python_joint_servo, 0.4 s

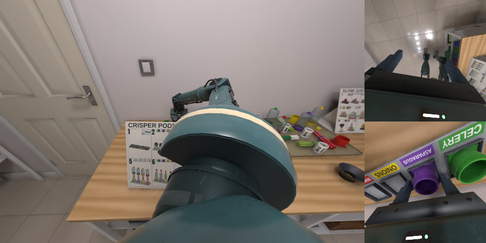R joints 70 87 -101 63 -86 54 -132, 325 -716 43, 6 -19 -98, 94 34 -1, 70. L joints 129 42 -111 89 117 -97 43, 472 236 385, 0 0 -100, 0 -100 0, 110. Torso joints 427. Base. Head -69 37. Camera 60 -81 569, 29 -75 -60, -93 -36 0
right.servo_j([1.218, 1.511, -1.767, 1.097, -1.494, 0.941, -2.305])
right.gripper.move(0.070)
left.servo_j([2.244, 0.741, -1.936, 1.550, 2.050, -1.695, 0.748])
left.gripper.move(0.110)
torso.move(0.427)
base.move(0.000, 0.000, 0.000)
head.move(-1.204, 0.641)

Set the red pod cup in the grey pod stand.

right.servo_j([1.255, 1.548, -1.727, 1.138, -1.538, 1.007, -2.297])
head.move(-1.203, 0.640)
